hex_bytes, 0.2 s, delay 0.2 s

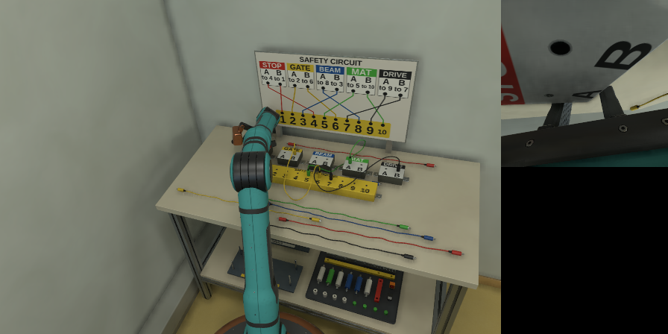R -192 1133 1373, -61 79 -9, 14 0 -99, 35. Base. Camera 1150, -9 66 75, 99 14 0

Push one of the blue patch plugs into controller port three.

8047FC802800800800FFF7FB7FF801
